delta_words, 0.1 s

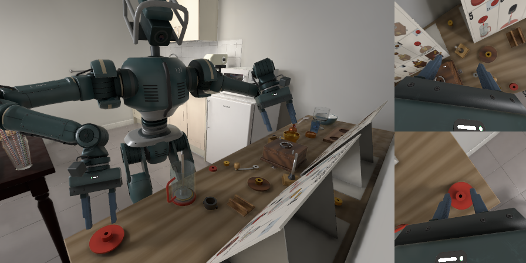R -235 376 360, 16 88 -46, -95 0 -32, 44. L 301 228 649, 31 88 -36, -95 29 -9, 80. Base. Camera 446, 0 37 93, 100 0 0

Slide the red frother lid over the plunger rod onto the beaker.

R down 3 tipaway 0 L right 0 B500500500
